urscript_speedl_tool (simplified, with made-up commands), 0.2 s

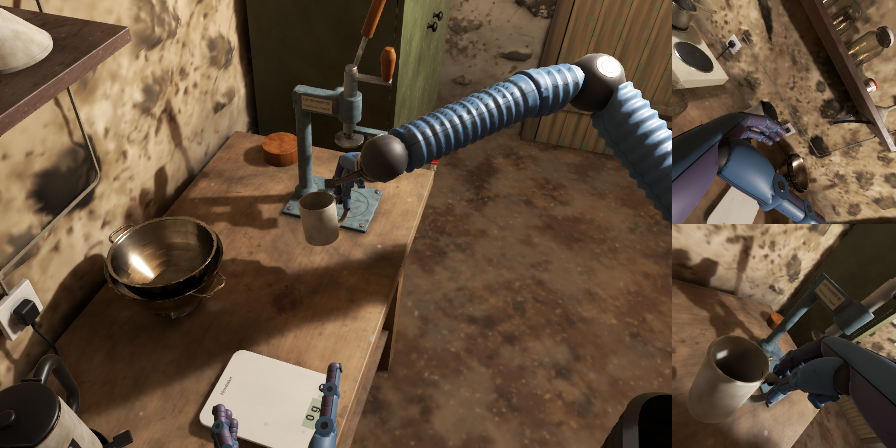R 27 812 956, -12 99 9, -25 -12 96, 5, tips 14 32 144, 25 49 143, 6 54 142, -9 35 58. L -60 581 345, -27 -7 96, 92 -33 23, 116, tips 15 27 139, 23 -111 142, 6 -111 142, -11 -111 137. Camera 1864, 0 68 74, 100 -1 0

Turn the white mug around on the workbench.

right: speedl(in_tool([0.139, 0.027, -0.177, 0.00, 0.02, -0.15]), a=5)
right: rq_move(255)
right: set_thumb([0.000, 0.000, 0.000])
right: set_index([0.000, 0.000, 0.000])
right: set_middle([0.000, 0.000, 0.000])
right: set_ring([0.000, 0.000, 0.000])
left: speedl(in_tool([0.000, 0.000, -0.001, 0.00, 0.00, 0.00]), a=5)
left: rq_move(0)
left: set_thumb([0.000, 0.000, 0.000])
left: set_index([0.000, 0.000, 0.000])
left: set_middle([0.000, 0.000, 0.000])
left: set_ring([0.000, 0.000, 0.000])
